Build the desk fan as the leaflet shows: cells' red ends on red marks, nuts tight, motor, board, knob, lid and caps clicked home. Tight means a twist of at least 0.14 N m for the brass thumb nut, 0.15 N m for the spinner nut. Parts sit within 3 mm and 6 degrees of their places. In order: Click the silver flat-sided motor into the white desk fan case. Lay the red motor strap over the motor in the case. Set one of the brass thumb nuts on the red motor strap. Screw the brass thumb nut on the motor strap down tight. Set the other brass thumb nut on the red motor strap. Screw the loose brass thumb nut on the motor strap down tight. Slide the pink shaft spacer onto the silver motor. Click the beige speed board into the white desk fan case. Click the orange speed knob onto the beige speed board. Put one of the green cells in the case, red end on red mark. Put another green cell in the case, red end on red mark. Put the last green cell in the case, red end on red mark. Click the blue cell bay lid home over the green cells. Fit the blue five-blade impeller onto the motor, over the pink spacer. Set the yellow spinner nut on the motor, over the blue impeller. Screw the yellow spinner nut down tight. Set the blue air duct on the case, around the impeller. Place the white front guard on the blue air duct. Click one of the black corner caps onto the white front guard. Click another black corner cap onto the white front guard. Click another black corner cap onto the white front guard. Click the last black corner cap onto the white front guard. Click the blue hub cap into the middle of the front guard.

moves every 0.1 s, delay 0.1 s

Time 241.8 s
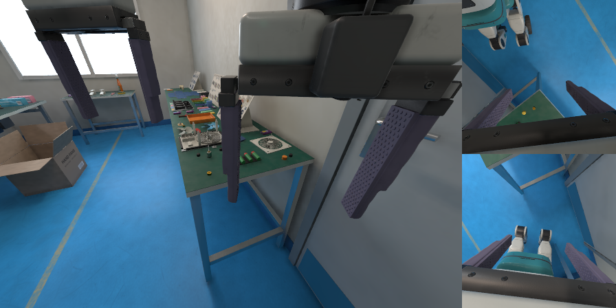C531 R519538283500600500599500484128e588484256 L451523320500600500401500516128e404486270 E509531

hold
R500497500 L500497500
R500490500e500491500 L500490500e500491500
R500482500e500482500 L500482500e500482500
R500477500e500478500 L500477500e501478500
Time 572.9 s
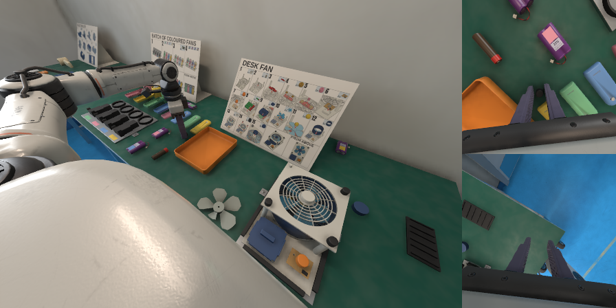C546 R604580224500600500475500403040e613529151 L449611386500600500465500594026e404538326 E540546

L500499500500500500474
hold
hold
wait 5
L500485500
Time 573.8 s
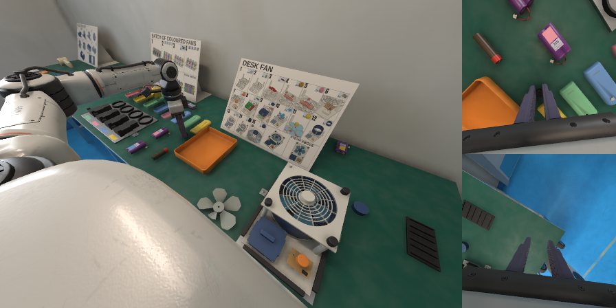C546 R604580224500600500475500403040e613529151 L449610386500600500465500594016e404537326 E540546

L501469500
L507455496
Re499500500 L515450490e504489503
L527455482500501501500
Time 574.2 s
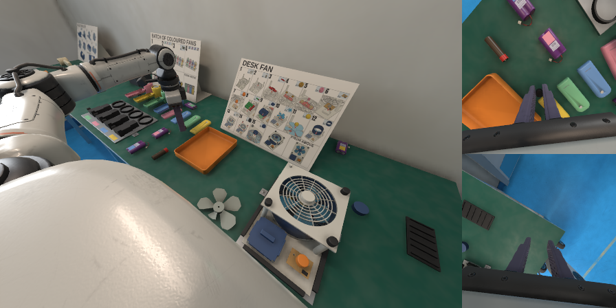C546 R604580224500600500475500403040e613529151 L450598385501600500464500593016e404536325 E540546

L538464475
L546479469
L550490466
L551496466
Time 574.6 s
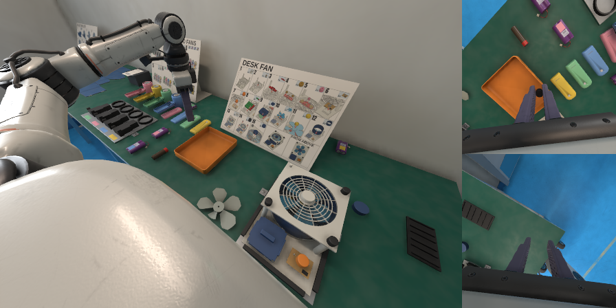C546 R604580224500600500475500403040e613529151 L465582375500600501465499594016e408532329 E540546

L552499466
L552501465
L552501465e532492514
L552500466e535489513
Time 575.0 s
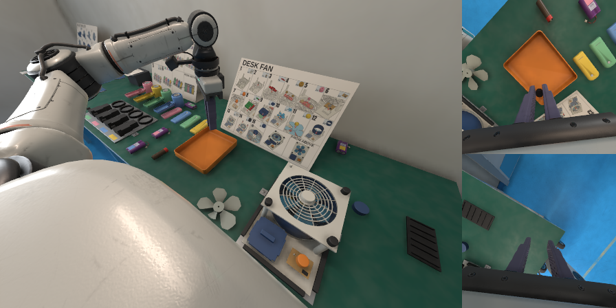C546 R604580224500600500475500403040e613529151 L488581360499600501465499594016e419530335 E540546

L551500466
L551500466
L552500466
L552500466
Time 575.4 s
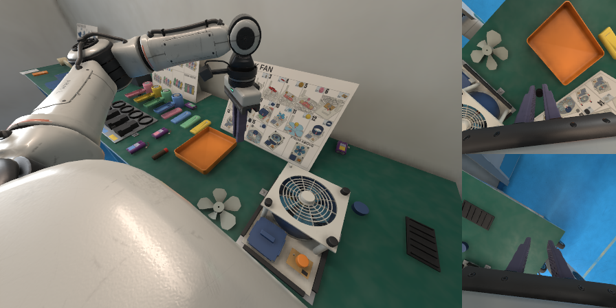C546 R604580224500600500475500403040e613529151 L510582345499600501465499594016e437527340 E540546

L551501466e550493501
L550501466e550492497
L547502469e548494494
L535506476
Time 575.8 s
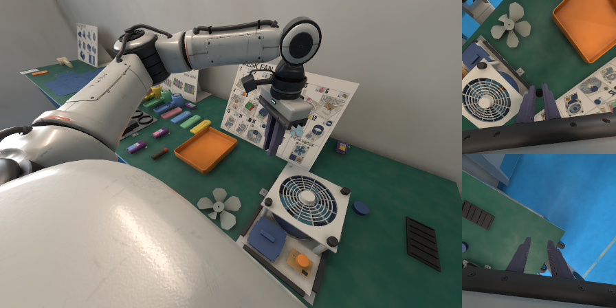C546 R604580224500600500475500403040e613529151 L533582330499600500465500594016e460523341 E540546

L522509485
L511507494
hold
L500500500
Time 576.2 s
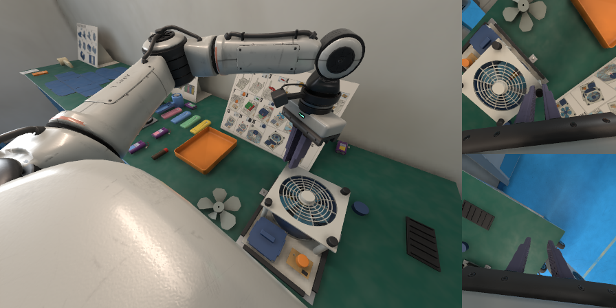C546 R604580224500600500475500403040e613529151 L544585322500600500465500594016e471524339 E540546

hold
hold
L499501500
L499502500
L500504500
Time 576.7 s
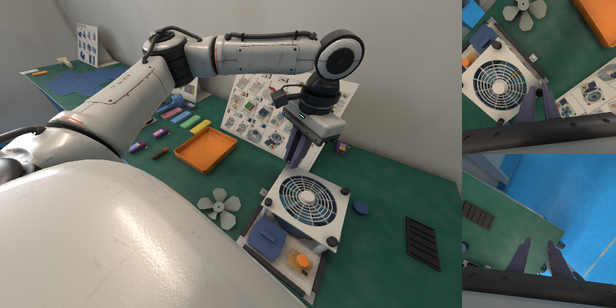C546 R604580224500600500475500403040e613529151 L544585322500600500465500594016e471524339 E540546

L500505499
L500505499
L500505500
L500505500
